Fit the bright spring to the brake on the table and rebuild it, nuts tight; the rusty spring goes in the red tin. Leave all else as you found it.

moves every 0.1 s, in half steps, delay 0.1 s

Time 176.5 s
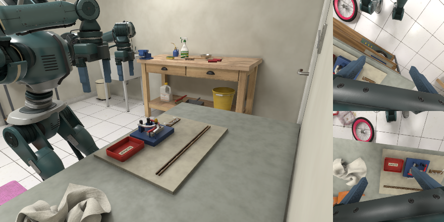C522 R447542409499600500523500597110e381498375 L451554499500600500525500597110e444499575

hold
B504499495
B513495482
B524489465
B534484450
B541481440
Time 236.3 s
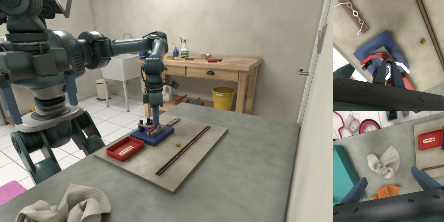C522 R437542356499600500554500584110e364498345 L489586434500600500527500404012e492514508

L503496500500392500500
L503496500500432500500
hold
hold
hold
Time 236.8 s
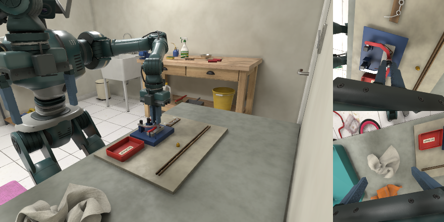C522 R437542356499600500554500584110e364498345 L489586434500600500584500446012e492514508

L500500500500500500500
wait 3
L500500500500500500510
L500500500500500500508
hold
hold
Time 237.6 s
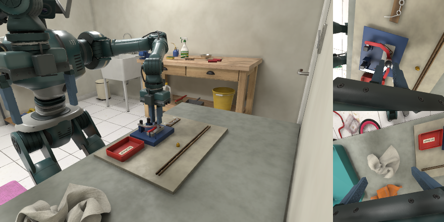C522 R437542356499600500554500584110e364498345 L489586434500600500584500446020e492514508

L500500500500518500500
L500500500500562500500
L501502502500600500500
L501502502500614500500
L500500500500616500500
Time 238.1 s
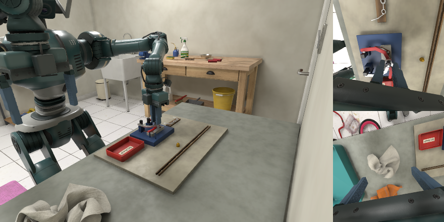C522 R437542356499600500554500584110e364498345 L489586434500600500564500423020e492515508

L500500500500616500500e500500500
L500500500500614500500
L500500500500614500500
L500500500500616500500
L500500500500616500500
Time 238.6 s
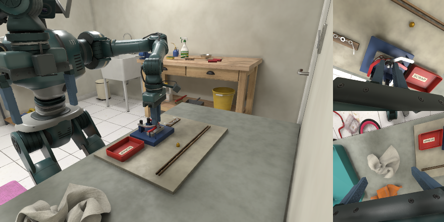C522 R437542356499600500554500584110e364498345 L489586434500600500452500413020e492516508

L500500500500616500500e500500500
L500500500501616502500
L500498500501614502500
L500500500500614500500
L500500500498616501500e500498500
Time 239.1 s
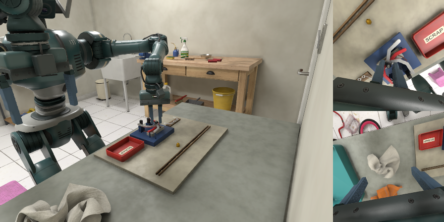C522 R437542356499600500554500584110e364498345 L489586434500600500400500503020e492517508

L500500500500616503500
L500500500500616500500
L500500500500616500500
L501500502500614500500
L501500502500614500500
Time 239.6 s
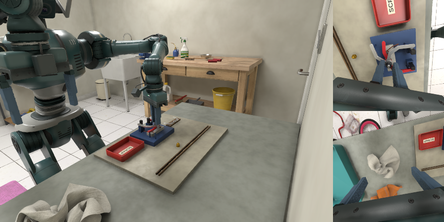C522 R437542356499600500554500584110e364497345 L489586434500600500457500590020e492517509

L500500500501616502500
L499500498501616502500e499496496
L499500498500616500500
L500500500500616500500
L501500502500596500487
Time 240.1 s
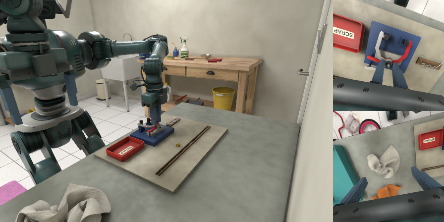C522 R437542356499600500554500584110e364498345 L489586434500600500551500586020e492518509

L500500500500552500500
hold
hold
L500500500500482500500
L500500500500440500500
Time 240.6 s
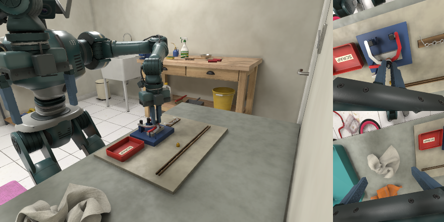C522 R437542356499600500554500584110e364498345 L489586434501600500589500546012e492518509

L500500500500404500500e500496500
L500500500500392500500
L500500500500390500500
L500500500500390500500e500494503
L500500500500390500500
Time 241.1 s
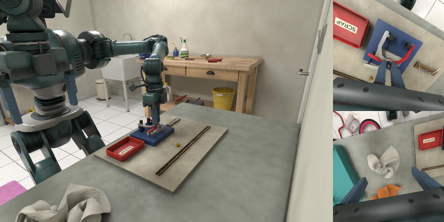C522 R437542356500600500554500584110e364497345 L489586434500600500527500596012e492518509

L500500500500390500500
L500498500499390498500
L500498500502390499500
L500498500500390500500e499490496
L500498500499390498500
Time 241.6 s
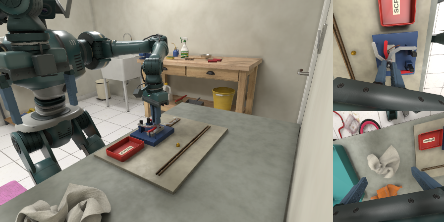C522 R438542356499600500554500584110e364498345 L489586434500600500431500572012e492517509

L502498499502390499500
L502498499500390500500
L502498499499388498500
L502498499499388498500
L502498499499390498500
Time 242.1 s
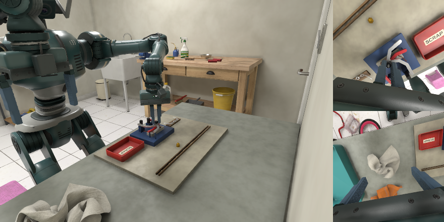C522 R437542356499600500554500584110e364498345 L489586434500600500403500476012e492516508

L502498499502390499500e499492496
L502498499502390499500
L502498499499390498500
L502496499499390498500
L502496499500390497500
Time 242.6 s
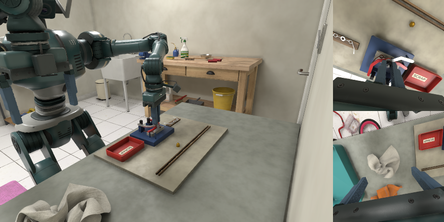C522 R437542356499600500554500584110e364498345 L489586434500600500472500404012e492515508

L502496499502390499500e499488498
L502496499499390498500
L502496499499406498500
L500496500500450500500
L500500500500486500500
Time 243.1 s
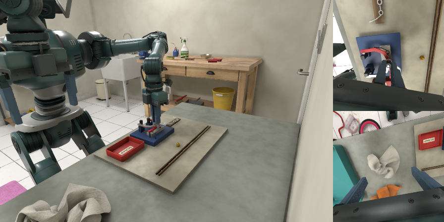C522 R437542356499600500554500584110e364498345 L489585434500600500565500424012e492514508

L500502500500498500500
hold
L500498500
L500490500
L500482500500510500500
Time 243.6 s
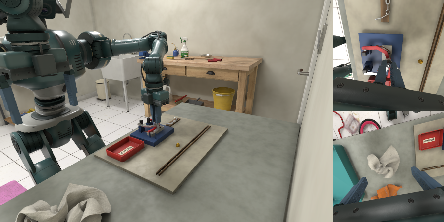C522 R437542356499600500554500584110e364498345 L489585434500600500570500428012e492514508

L500476500500532500500
L509472495500550500500
L533472484500558500500
L559484475500558500500
L577506466500558500500
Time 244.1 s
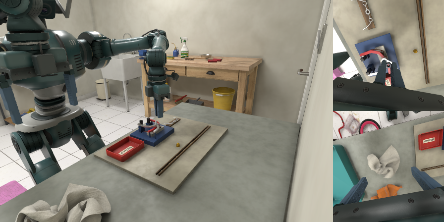C522 R437542356499600500554500584110e364498345 L494578432500600500538500407012e491512508

L585528462500558500500
L579554465500560500500
L563572474499560498500
L541582484499558498500
L521576491499550498500
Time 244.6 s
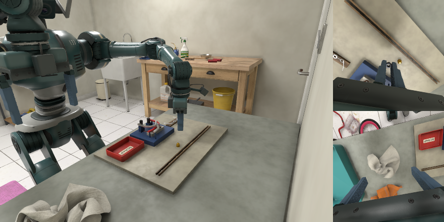C522 R438542356499600500554500584110e364498345 L513590423499600500484500401012e490520495

L508558497499528498500
L500538500
L498518501
L500504500
hold
hold
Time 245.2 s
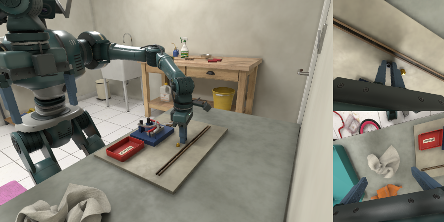C522 R437542356500600500554500584110e364498345 L515601423500600500466500406012e489528491

L500502500500500500510
hold
hold
hold
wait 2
L500488500
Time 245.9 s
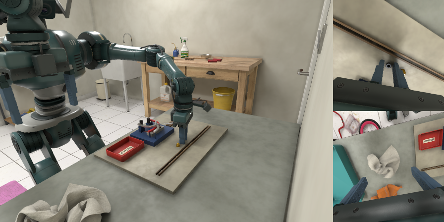C522 R437542356499600500554500584110e364498345 L515601423500600500466500406022e489528491

L497472500500500500504
L492442503
Re500500500 L477422510e508450524
L451424522
L424440533
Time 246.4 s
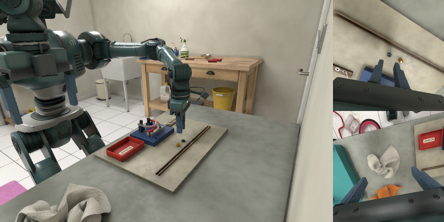C522 R437542356499600500554500584110e364498345 L511588424500600499466500406026e490521495

L414462539
L414482539
L432498530
L455502520
L476502508
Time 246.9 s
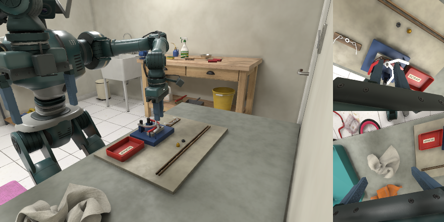C522 R437542356499600500554500584110e364498345 L491581434501600499466500406026e492514508

hold
hold
hold
L500520500
L500534500
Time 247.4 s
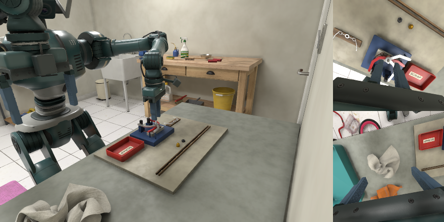C522 R437542356499600500554500584110e364498345 L489581434500600500466500406026e492514509

L502532499
L502522499
L500512500
hold
L500504500500500500483
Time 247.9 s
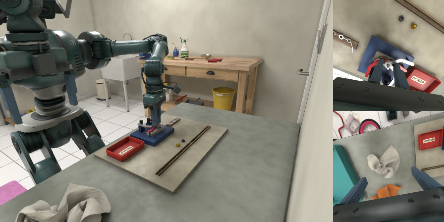C522 R437542356500600500554500584110e364498345 L489587434500600500467500406026e492517508

hold
hold
hold
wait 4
L501498502
L501492502
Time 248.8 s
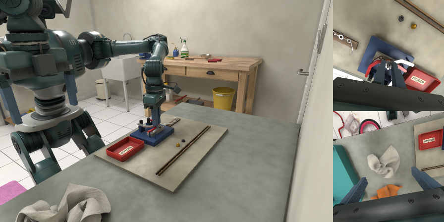C522 R437542356499600500554500584110e364498345 L489587434500600499467499406016e492517508

L500482500
L500474500
L500472500
L506472498
L535476496
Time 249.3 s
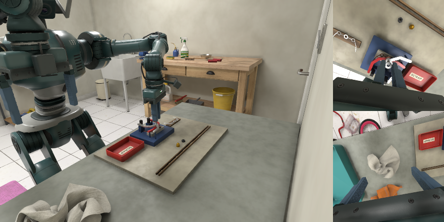C522 R437542356499600500554500584110e364498345 L489582434500600500466500406016e492515509

L566488494
L582526492
L582564492
L561586494e499540473
L533590497e499536476
